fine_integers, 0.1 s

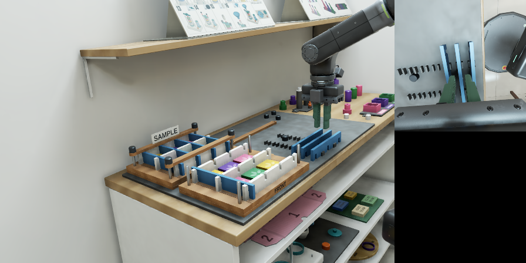R 405 111 81, 0 1 -100, -94 -35 0, 18. Base. Camera -386 845 414, 88 -36 -30, -40 -91 -9
40547,11091,8053,-25762,17927,100,1781,0,0,0

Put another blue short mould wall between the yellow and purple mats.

40858,10393,7916,-26057,17465,-27,1781,-4,4,-1
